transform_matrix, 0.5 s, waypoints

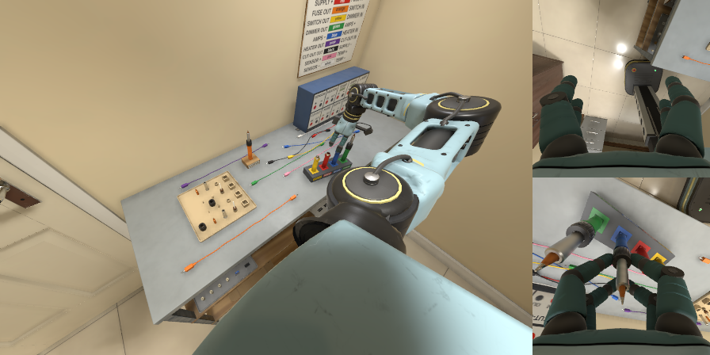R 235 -708 134, 10 2 -100, -11 99 1, 17, tips 19 -16 130, 19 17 131, -19 5 127, -19 -6 127. L 391 268 328, 0 0 -100, 0 -100 0, 112, tips 19 66 131, 19 -66 131, -19 -66 131, -19 66 131. Base. Head -52 50. Camera 100 -62 619, 40 -51 -76, -78 -62 0
right matrix: -0.989 -0.115 0.096 0.235 -0.114 0.993 0.017 -0.708 -0.097 0.006 -0.995 0.134; gripper: 0.017; thumb: 0.019 -0.016 0.130; index: 0.019 0.017 0.131; middle: -0.019 0.005 0.127; ring: -0.019 -0.006 0.127
left matrix: 1.000 0.001 -0.002 0.391 0.001 -1.000 0.000 0.268 -0.002 0.000 -1.000 0.328; gripper: 0.112; thumb: 0.019 0.066 0.131; index: 0.019 -0.066 0.131; middle: -0.019 -0.066 0.131; ring: -0.019 0.066 0.131
base: 0.000 0.000 0.000
head: -0.901 0.864

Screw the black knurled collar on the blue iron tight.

right matrix: -0.990 -0.100 0.101 0.234 -0.099 0.995 0.011 -0.710 -0.101 0.001 -0.995 0.134; gripper: 0.030; thumb: 0.019 -0.023 0.130; index: 0.019 0.024 0.131; middle: -0.019 0.017 0.129; ring: -0.019 -0.017 0.129
left matrix: 1.000 0.001 -0.001 0.391 0.001 -1.000 -0.001 0.269 -0.001 0.001 -1.000 0.327
head: -0.899 0.865
